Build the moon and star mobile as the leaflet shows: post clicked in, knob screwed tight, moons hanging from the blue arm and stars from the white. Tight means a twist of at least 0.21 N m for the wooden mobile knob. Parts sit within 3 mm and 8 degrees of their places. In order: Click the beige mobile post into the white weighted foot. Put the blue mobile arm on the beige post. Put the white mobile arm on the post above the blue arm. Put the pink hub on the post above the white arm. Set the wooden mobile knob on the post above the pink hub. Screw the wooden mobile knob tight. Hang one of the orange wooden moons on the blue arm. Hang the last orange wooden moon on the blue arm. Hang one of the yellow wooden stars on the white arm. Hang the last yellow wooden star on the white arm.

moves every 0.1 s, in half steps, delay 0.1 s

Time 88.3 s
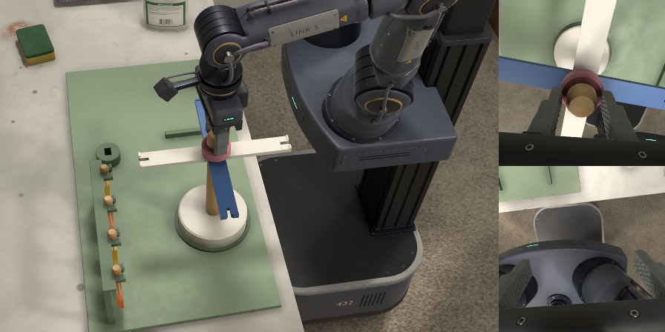C551 R520723570500600500483500599110e564668634 L505741456500600500453500588041e579667475

L502498501500400500500
L502498501500404500500
L502498501500438500500
hold
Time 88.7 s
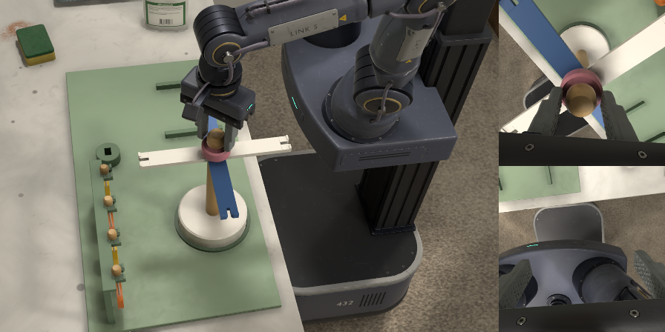C551 R520723570500600500483500599110e564668634 L505741456500600500407500538041e579667475

hold
hold
L502500501499500502484
hold
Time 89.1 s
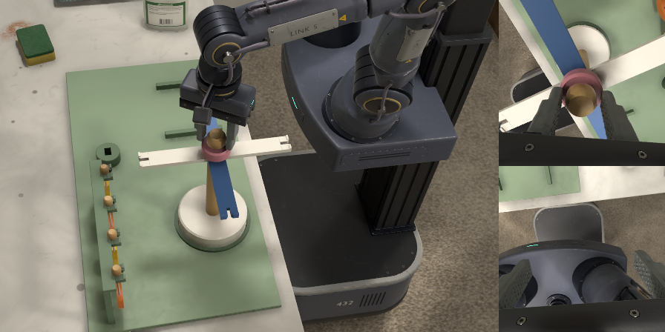C551 R520723570500600500483500599110e564668634 L505741456500600500406500534041e579667475

L502498501
hold
hold
hold
L502498501500524500493
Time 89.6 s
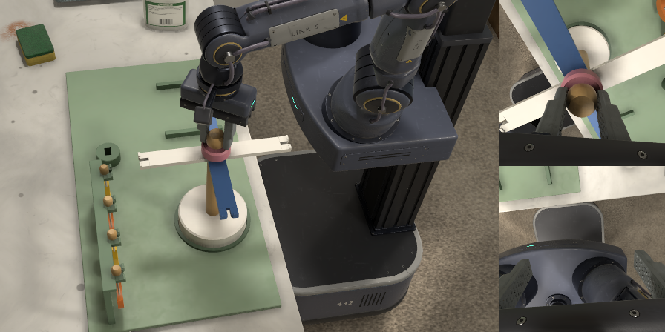C551 R520723570500600500483500599110e564668634 L505741456500600500406500534031e579667475

L502498501500566500504
L502498501500594500500
L502498501500606500500
L502498501500606500500
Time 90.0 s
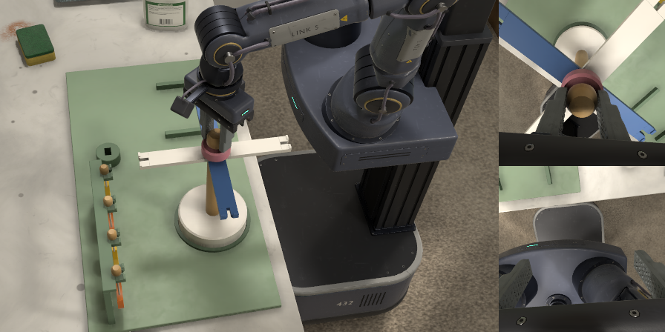C551 R520723570500600500483500599110e564668634 L505741456500600500443500582030e579667475

L502498501500606500500
L502498501500606500500
L502498501500606500500
L502498501500606500500
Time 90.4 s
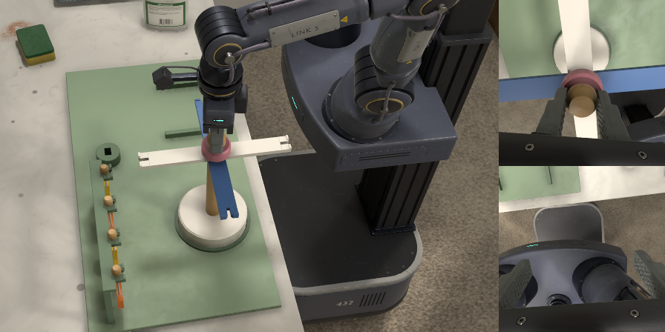C551 R520723570500600500483500599110e564668635 L505741456500600500517500599031e579667475

L502498501500610500500
L502498501500608500500
L502498501500604500500
L502498501500598500500
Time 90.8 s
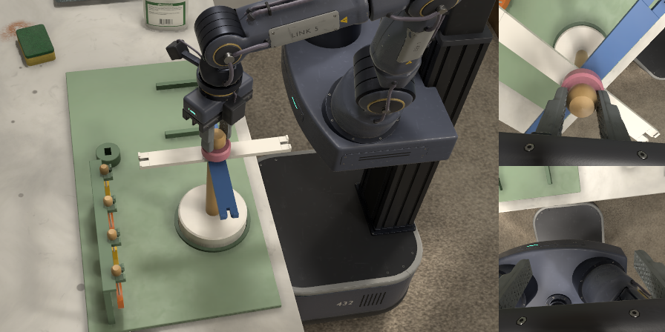C551 R520723570500600500483500599110e564668635 L505741456500600500582500557031e579667474

L502498501500584500500
L502498501499564502500
L502498501499552502500
L502498501500534500500
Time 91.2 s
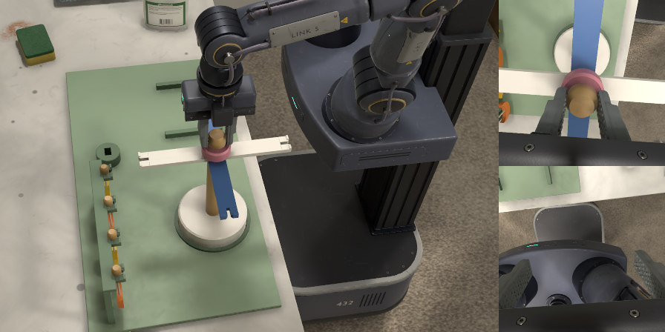C551 R520723570500600500483500599110e564668635 L505741456500600500599500510031e580667474

L502498501500516500500
hold
hold
L502500501500526500500
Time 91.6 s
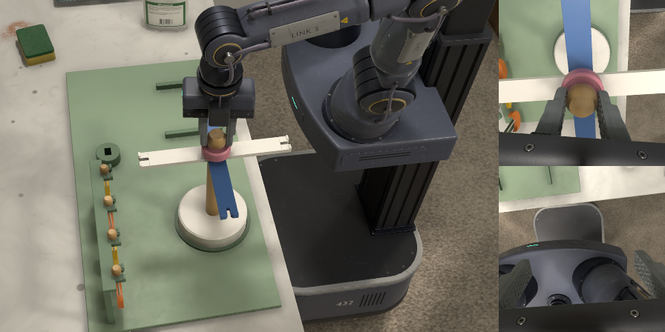C551 R520723570500600500483500599110e564668634 L505741456500600500600500503031e579667474

L502500501500550500500
L502498501500554500500
L502498501500550500500
L502498501500542500500
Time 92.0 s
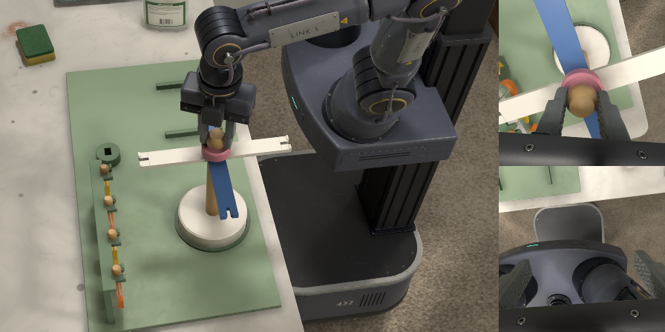C551 R520723570500600500483500599110e564668634 L505741456500600500595500468031e579667474

L502498501499532502500
L502498501499520502500
L502498501500508500500
hold
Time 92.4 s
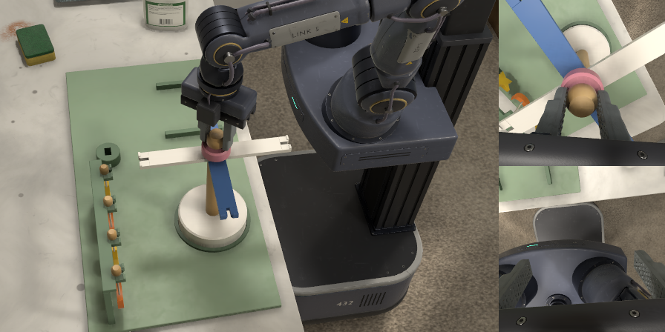C551 R520723570500600500483500599110e564668634 L505741456500600500589500454031e580667474

hold
L502498501500500500514
hold
hold
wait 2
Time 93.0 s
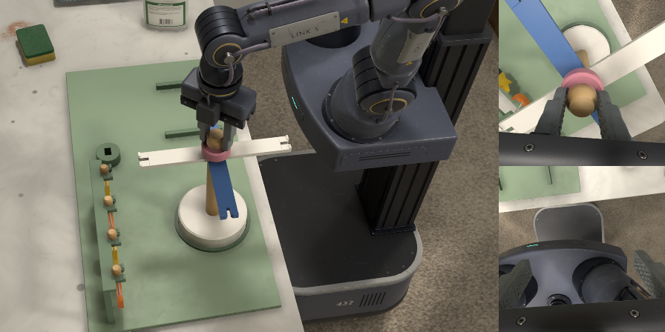C551 R520723570500600500483500599110e564668634 L505741456500600500589500454045e579667474

hold
L502492501
L502478501
L496464502500492500500
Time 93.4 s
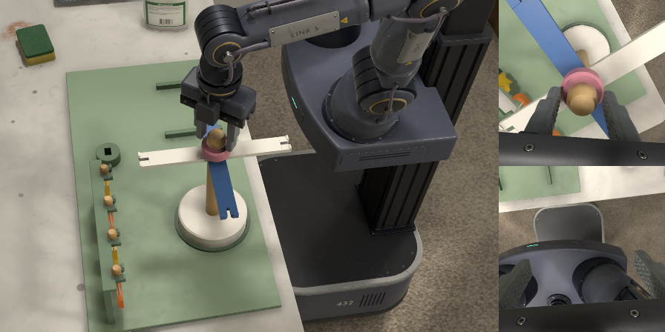C551 R520723570500600500483500599110e564668634 L505739456500600500589500454045e580667474

L487454502500478500500
L472452504500462500500
L456456507500450500500
L443472510500444500500
